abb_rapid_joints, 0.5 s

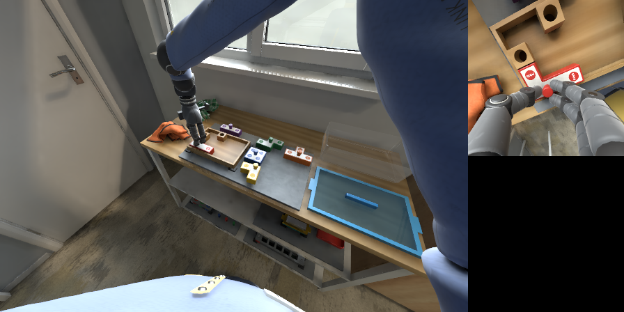R joints 125 -15 -119 89 -51 35 -30, 638 328 79, -2 -1 -100, -67 -74 2, 13, tips 0 -18 177, 15 16 178, -15 17 178. Torso joints 485. Camera 134 20 543, 68 17 -71, 25 -97 0
MoveAbsJ [125.4,-15.4,-119.0,89.4,-51.1,35.4,-29.9], vmax, fine, tool0;
g_MoveTo 12.5;
Set_thumb [0.0,-18.4,176.7];
Set_index [15.2,16.3,177.8];
Set_middle [-15.2,17.0,178.2];
Set_torso [485.4];

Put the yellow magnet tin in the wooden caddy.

MoveAbsJ [128.7,-9.3,-118.0,97.5,-50.9,34.5,-29.8], vmax, fine, tool0;
g_MoveTo 36.2;
Set_thumb [0.0,-30.4,176.7];
Set_index [15.2,28.0,177.4];
Set_middle [-15.2,29.0,178.1];
Set_torso [487.0];
